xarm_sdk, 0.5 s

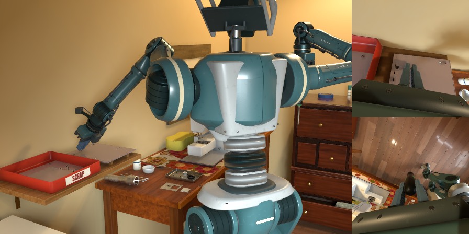R 213 -450 1205, 0 0 -100, -97 24 0, 25. L 533 377 973, 58 32 -75, 48 -88 0, 6. Base. Camera -865 632 1382, 88 -42 -21, -44 -90 -2
right.set_servo_cartesian([212.7, -450.1, 1204.8, 179.8, -0.2, -103.7])
right.set_gripper_position(195)
left.set_servo_cartesian([532.9, 377.0, 972.8, -179.7, -41.1, 28.6])
left.set_gripper_position(43)
base.move(0.0, 0.0, 0.0)

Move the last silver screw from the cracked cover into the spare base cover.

right.set_servo_cartesian([212.6, -450.1, 1204.9, 179.8, -0.2, -103.7])
right.set_gripper_position(2)
left.set_servo_cartesian([534.9, 378.2, 970.8, -179.7, -41.2, 28.6])
left.set_gripper_position(0)
base.move(0.1, -0.1, 0.0)
